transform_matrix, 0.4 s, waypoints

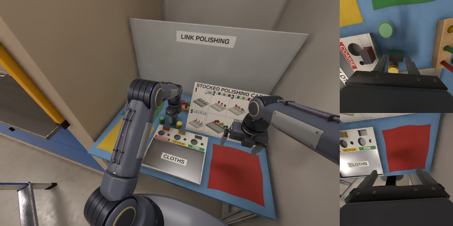R 400 -141 223, 1 0 -100, 0 -100 0, 110. L 606 191 53, 0 0 -100, 97 -24 0, 52. Base. Camera 49 26 718, 65 22 -73, 32 -95 0
right matrix: 1.000 0.000 0.005 0.400 -0.001 -1.000 0.003 -0.141 0.005 -0.003 -1.000 0.223; gripper: 0.110
left matrix: 0.243 0.970 0.000 0.606 0.970 -0.243 0.000 0.191 0.000 0.000 -1.000 0.053; gripper: 0.052
base: 0.000 0.000 0.000

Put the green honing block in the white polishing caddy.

right matrix: 1.000 0.000 0.005 0.400 0.000 -1.000 0.003 -0.141 0.005 -0.003 -1.000 0.223
left matrix: 0.243 0.970 0.001 0.605 0.970 -0.243 -0.001 0.191 -0.001 0.001 -1.000 0.038
